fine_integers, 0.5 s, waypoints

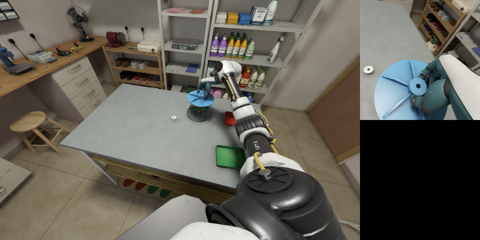R 545 -518 996, 0 29 -96, 100 0 0, 17, tips 15 25 124, 16 68 125, 6 45 63, -10 42 56, -22 41 51. Base. Head -33 45. Camera 75 -51 1460, 57 -38 -73, -54 -84 1
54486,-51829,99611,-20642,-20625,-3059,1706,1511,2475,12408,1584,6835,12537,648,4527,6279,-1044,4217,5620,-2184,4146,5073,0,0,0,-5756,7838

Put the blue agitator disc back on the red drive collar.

54462,-51815,95181,-20644,-20622,-3060,182,1710,4536,11812,1836,4744,11907,650,4505,6301,-1051,4200,5668,-2139,4149,5055,1,1,6,-5751,7836
